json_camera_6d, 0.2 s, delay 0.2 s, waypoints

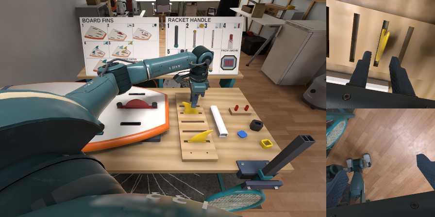R 572 158 94, 0 73 68, 78 43 -46, 110. L 134 -28 640, 0 73 68, 0 -68 73, 30. Base. Head 39 43. Camera 507, 0 -73 -68
{"right": {"position": [0.572, 0.158, 0.094], "rotation": [0.630, -0.530, 0.568, 0.776, 0.430, -0.461], "gripper": 0.110}, "left": {"position": [0.134, -0.028, 0.640], "rotation": [-1.000, -0.003, -0.002, 0.001, -0.682, 0.731], "gripper": 0.030}, "base": [0.000, 0.000, 0.000], "head": [0.682, 0.751]}

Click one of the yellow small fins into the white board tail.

{"right": {"position": [0.572, 0.158, 0.094], "rotation": [0.630, -0.530, 0.568, 0.776, 0.430, -0.461], "gripper": 0.110}, "left": {"position": [0.134, -0.008, 0.657], "rotation": [-1.000, 0.001, -0.001, -0.002, -0.682, 0.731], "gripper": 0.030}, "base": [0.000, 0.000, 0.000], "head": [0.682, 0.751]}
